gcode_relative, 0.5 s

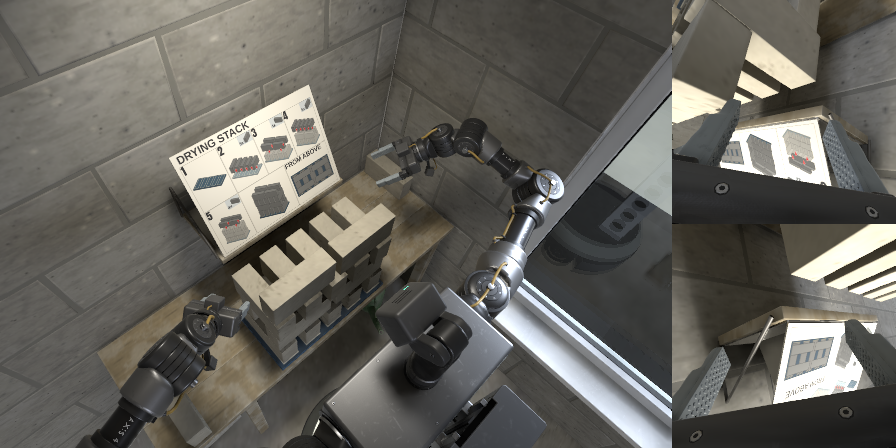R 536 -411 1108, 51 67 -54, -80 60 1, 102. L 457 175 1134, 40 -56 -73, 81 59 0, 74. Base. Camera 28 297 2068, 38 -41 -83, -67 -74 5

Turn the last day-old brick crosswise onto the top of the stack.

T1 G91 G1 X48.2 Y-76.7 Z-83.2 A-0.6 B-0.9 C-17.7 S101.9
T2 G91 G1 X15.1 Y69.2 Z-93.8 A5.3 B4.0 C15.8 S73.9
